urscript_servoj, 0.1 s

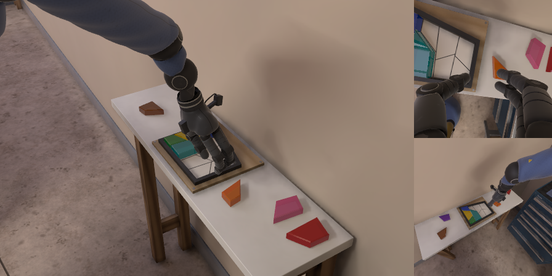R joints 20 136 -50 126 -43 8 -130, 356 -796 98, 14 -22 -97, -55 -83 11, 54, tips 0 -39 176, 15 38 178, -15 37 178. Torso joints 601. Base. Camera -516 -1110 820, 76 29 -58, 33 -94 -3
servoj([0.3428, 2.3737, -0.8737, 2.1905, -0.7571, 0.1366, -2.2689])
rq_move(164)
set_thumb([0.000, -0.039, 0.176])
set_index([0.015, 0.038, 0.178])
set_middle([-0.015, 0.037, 0.178])
set_torso([0.601])
set_base([0.000, 0.000, 0.0000])

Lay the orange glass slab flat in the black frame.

servoj([0.3533, 2.3886, -0.9503, 2.1997, -0.7353, 0.0491, -2.3416])
set_middle([-0.015, 0.036, 0.178])
set_base([0.000, 0.000, -0.0007])
